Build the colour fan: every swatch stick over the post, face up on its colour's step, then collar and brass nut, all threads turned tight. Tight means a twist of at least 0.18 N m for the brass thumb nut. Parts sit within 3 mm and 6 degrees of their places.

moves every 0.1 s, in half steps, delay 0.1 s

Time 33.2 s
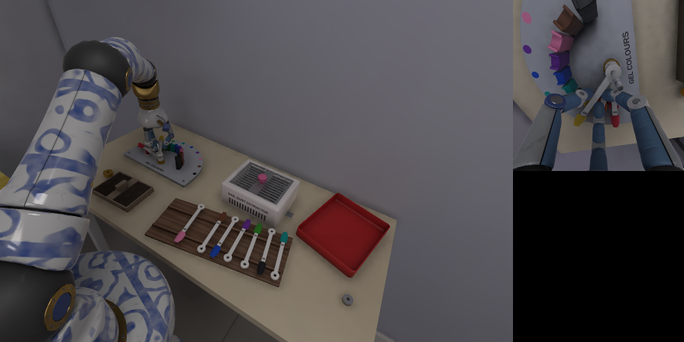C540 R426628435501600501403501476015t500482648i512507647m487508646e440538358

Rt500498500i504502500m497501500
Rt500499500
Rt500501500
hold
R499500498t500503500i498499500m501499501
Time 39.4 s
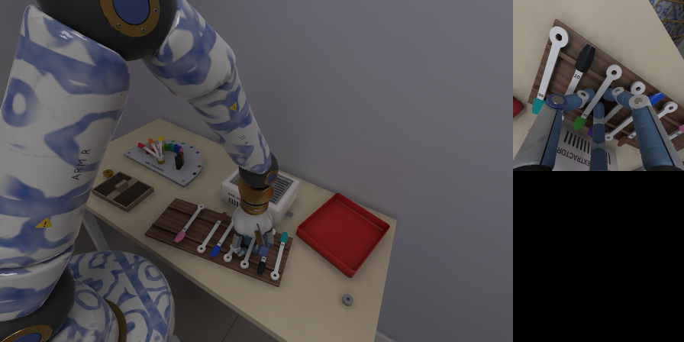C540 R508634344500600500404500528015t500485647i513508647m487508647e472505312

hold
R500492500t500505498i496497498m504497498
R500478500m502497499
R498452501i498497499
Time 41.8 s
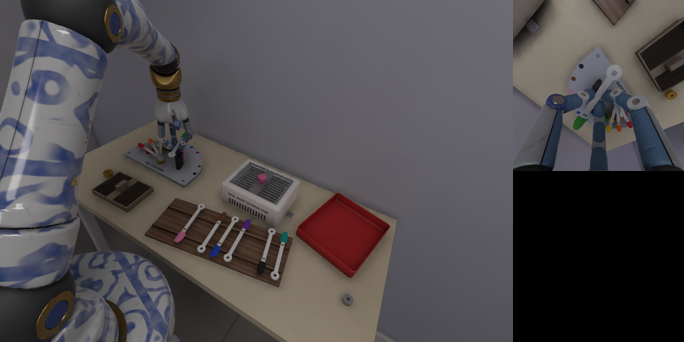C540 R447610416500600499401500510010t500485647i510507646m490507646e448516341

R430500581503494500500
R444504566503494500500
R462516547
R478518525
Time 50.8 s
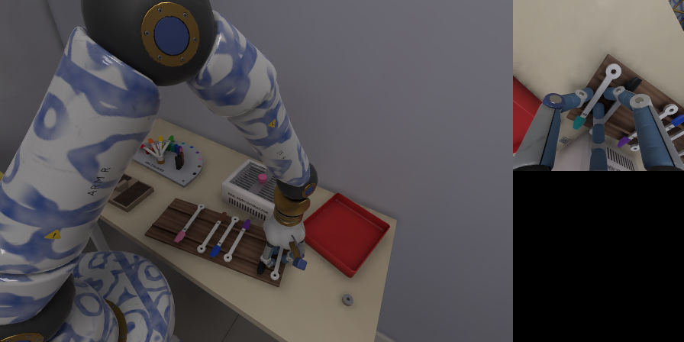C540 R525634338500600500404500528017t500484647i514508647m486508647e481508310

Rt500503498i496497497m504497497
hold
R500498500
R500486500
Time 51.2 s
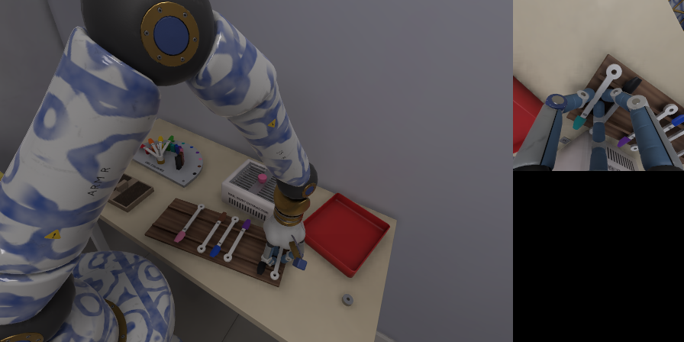C540 R525634338500600500404500528011t500484647i510507646m490507646e481508310

R500468500
R495436503
R488412511
R470410531500502500500
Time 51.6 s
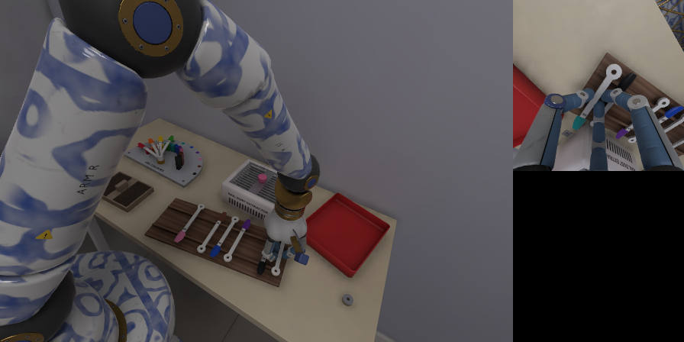C540 R525627338500600500404500528011t500484646i510507645m490507645e477505308

R453422551
R436450569
R426476579500502503500
R421494585
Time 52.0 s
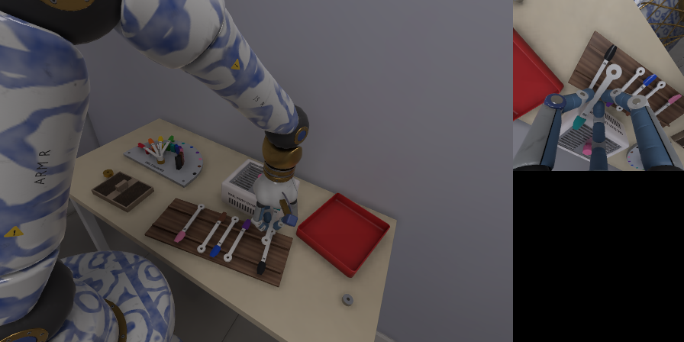C540 R516611348501600500404501528010t500484646i510507645m490507645e466500305

R421498585500502500500
R421500585500502500500
R421500585
R421500585501502502500
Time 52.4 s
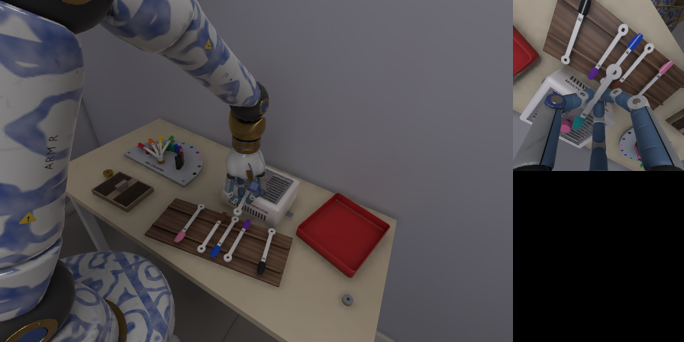C540 R500610365501600499405501530010t500484646i510507645m490507645e462500311

R420500584e478512542
R420500584503502500500
R421500585
R421500585501502502500i500498500m500498500
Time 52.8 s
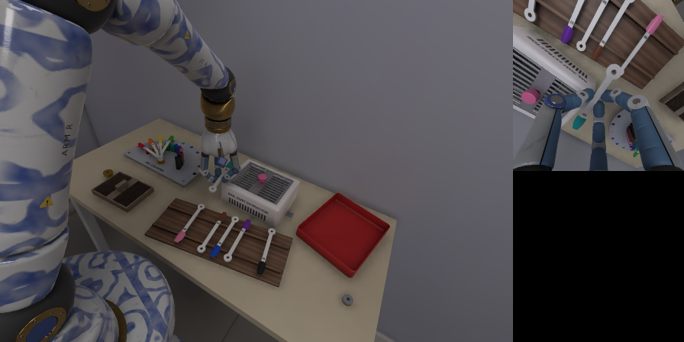C540 R483610383500600499405500531010t500484646i510507645m490507645e458503319

R421500585501502502500
R421500585502502499500
R420500584502502499500
R421500583
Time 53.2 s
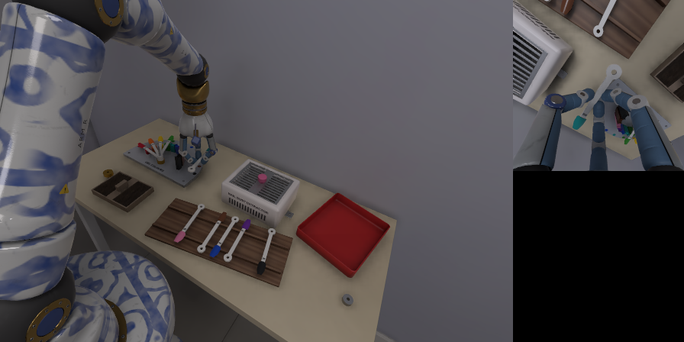C540 R466610401500600499406501533011t500484646i511507646m490507646e454508330

R421500585501502502500
R421500585
R420500584503502500500
R423500579503502500500
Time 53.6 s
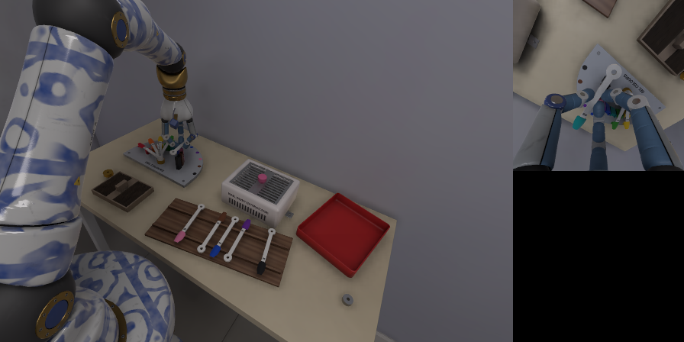C540 R450610418500600499406500534011t500484646i511507646m490507646e448518343

R432500573503502500500
R449510556
R468518535
R486518515
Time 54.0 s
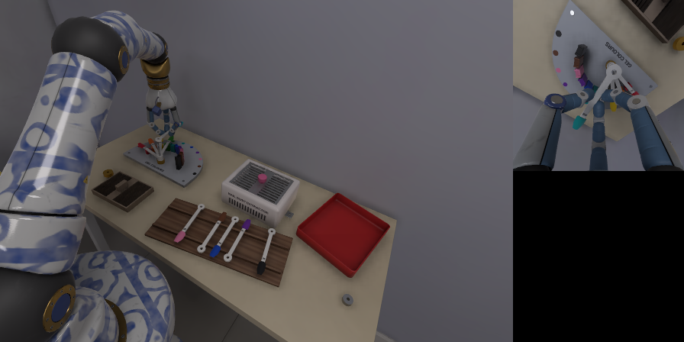C540 R435611433500600499406500535011t500484646i511507646m490507646e442531354

R496510505
R500506500
hold
hold
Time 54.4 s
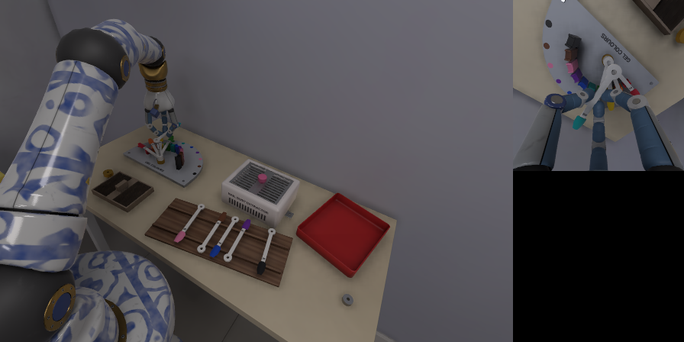C540 R433614435500600500406500535011t500484646i511507646m490507646e441534355

R500500500
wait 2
R501502502502500499500
R501506502504500499500
R501508502
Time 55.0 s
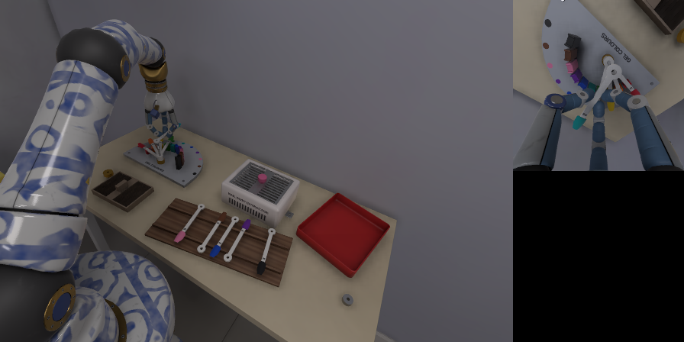C540 R434615435500600501406500535011t500484646i511507646m490507646e441533355

R502508499502500499500
R502510499
R500508500
R500504500
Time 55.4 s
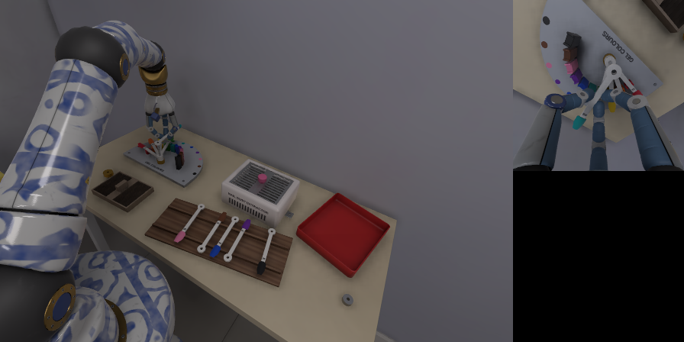C540 R434617435501600502406500535011t500484646i511507646m490507646e441533355

hold
hold
hold
R500506500
R500514500
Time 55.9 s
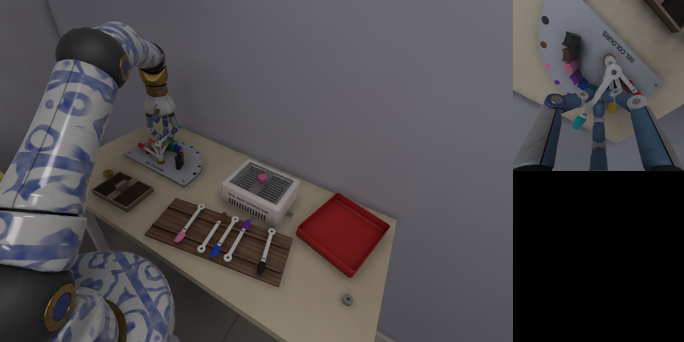C540 R434617435501600502406500535011t500484646i511507646m490507646e441533355

R500528500
R499536498
R499532498i498498499m502498499
R500524500t500502499i499499499
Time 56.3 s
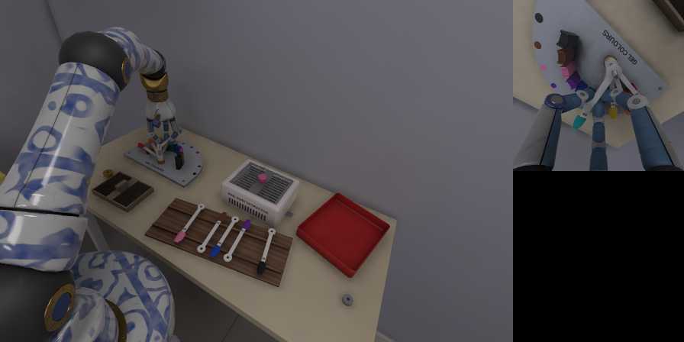C540 R434622435501600502406500535011t500484646i511507646m490507646e441535356

R502516499t500501500m500499500
R500510500t500499500i501500500m499500500
Rt500499500i502501500m498501500
R500500500t500498500i503501501m498501500
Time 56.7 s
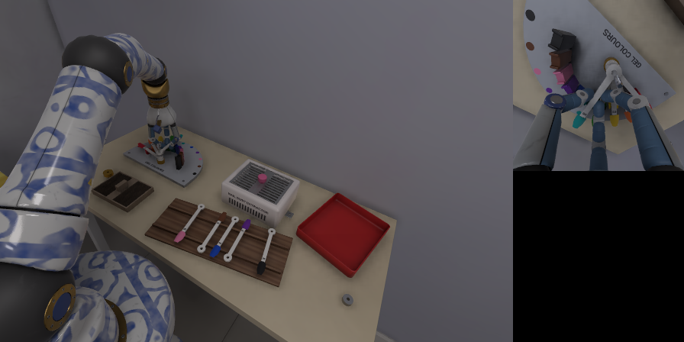C540 R434626435501600502406500535012t500483647i510507645m490507646e441536357

Rt500498499i503501500m497502500
Rt500496500i504502500m496502500
Rt500498500i504502500m495502500
R500498500i504502501
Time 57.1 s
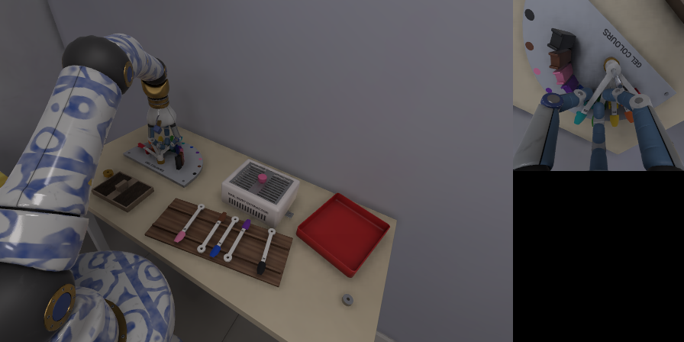C540 R434626435501600502406500535018t500481646i514508646m487509646e441536357

R500486500m497501501
R500470497500502500500
R504444492500518500500t500503499i496497499m504498499e491474484
R512424482500538500500t500501500i499499500m501499500
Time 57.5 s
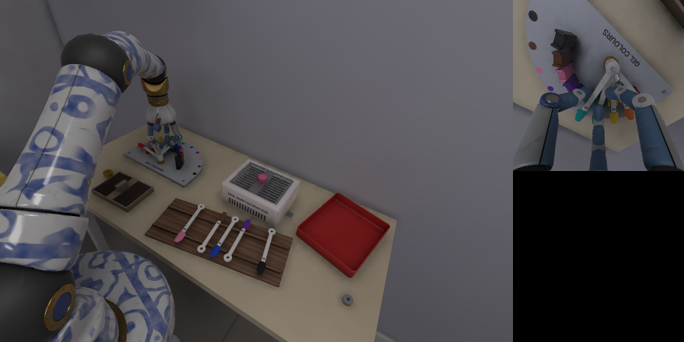C540 R434624435501600502407500536024t500480646i517510646m483510647e441535356

R529434458500560500500t500503499i496498498m504498498
R550458433498576501500t500500501i501501501m499501501
R563480416498584501500
R564492411498586501500i502501501m498501501
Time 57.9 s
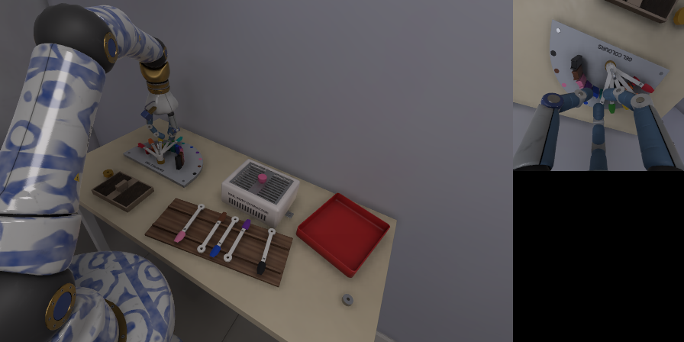C540 R439611427501600502427500569018t500482646i514508646m485509646e440523348

R563500409498584501500
R564500411498584501500
R564500411500586500500
R564500411500586500500
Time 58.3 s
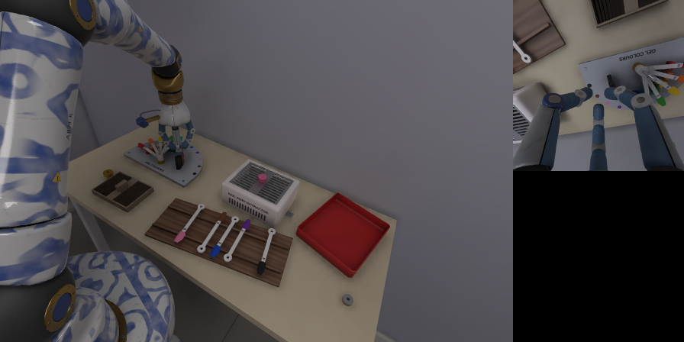C540 R453610408501600501480500598022t500481647i516509647m484510647e442511336

R563500409498586501500
R566498409498584501500
R564500411498584501500
R564500411498586501500e500478458
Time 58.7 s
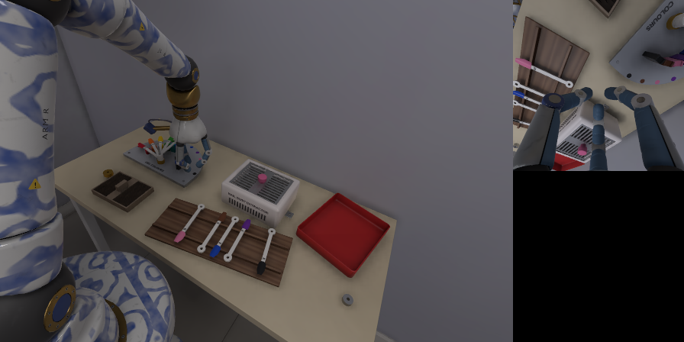C540 R466610390501600500540499591022t500481647i516510647m484510647e444504324

R563500412498586501500
R564500411500584500500
R563504409500584500500
R563512412500584500500
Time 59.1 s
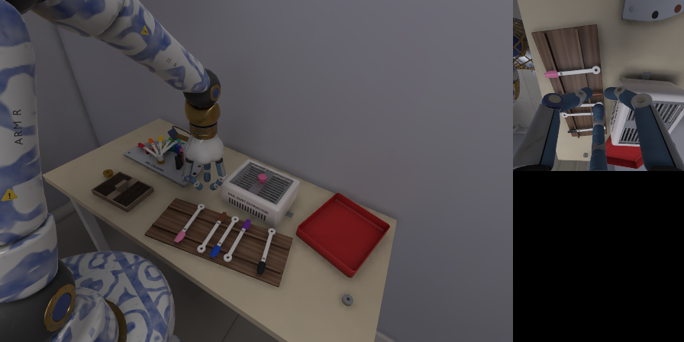C540 R480611371500600500586500551022t500481647i516510647m484510647e445499315

R555534422497584500500
R547556435497584500500
R532568458499572498500
R518568477502560499500
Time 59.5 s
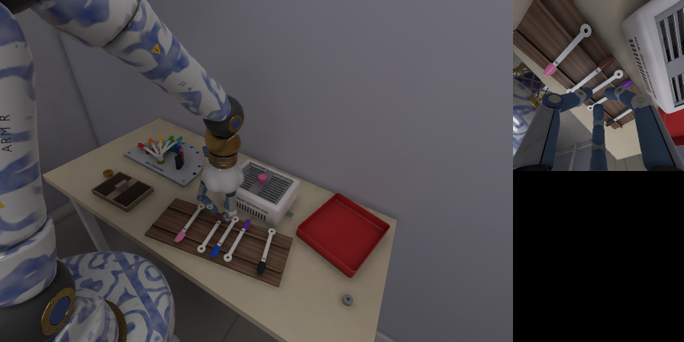C540 R491617355499600500600501493022t500481647i516510647m483510647e448499314

R507552490500538500500
R502532496500520500500
R500514500
R498504501
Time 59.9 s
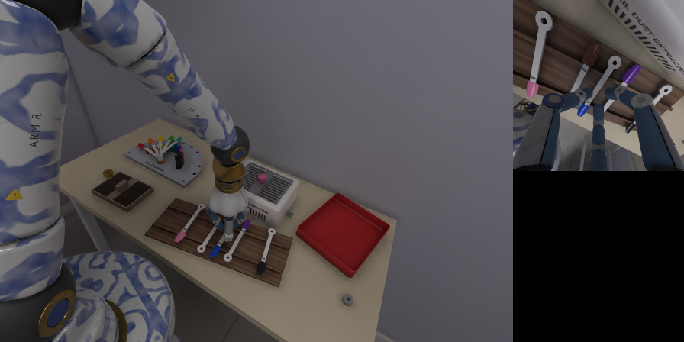C540 R494628352499600500593501462022t500481647i516510647m483510647e451503322

hold
hold
R501508502
R504516502
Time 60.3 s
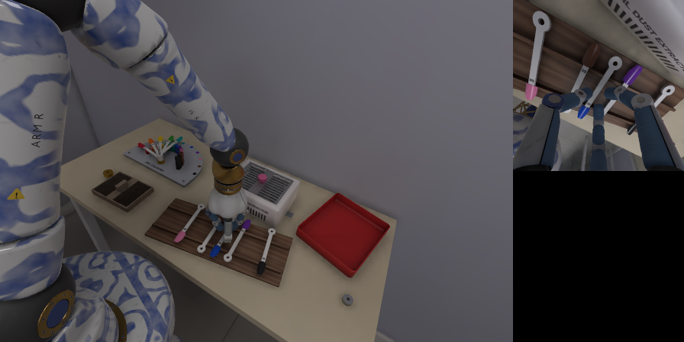C540 R493629352500600500592500462022t500481647i516510647m483510647e451503322

R503520500
R502520499
R500514500
R500510500t500504500i498498500m502498500
